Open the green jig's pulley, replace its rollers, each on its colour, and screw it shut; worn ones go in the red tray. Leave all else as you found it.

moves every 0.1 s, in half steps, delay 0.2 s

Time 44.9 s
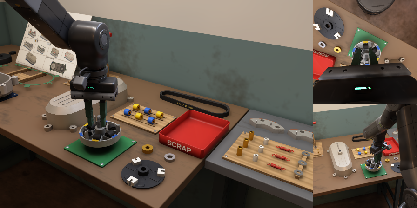C525 R461601427500600500400500507023e426472376

R498514498
R498530498
R498532500
R496528499
R496524497
R498520498
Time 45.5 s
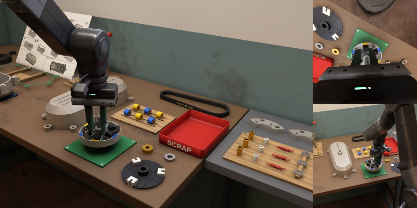C525 R461606427500600500400500507023e427475381

hold
R500502498
R500498498500500500477
hold
R498498498
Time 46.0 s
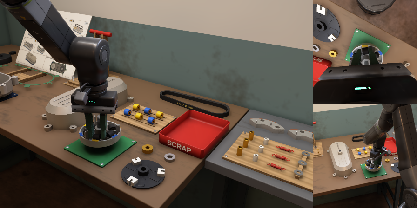C525 R461610427500600500400500507023e428476383

hold
hold
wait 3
R500488498
R502474498
R502460498
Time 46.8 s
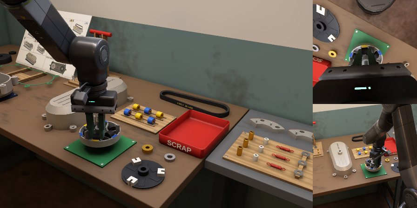C525 R460610427500600500400500507017e428476382

R506454499
R532452510500506500500
R563456522500514500500
R593472533500518500500
R610490539500520500500
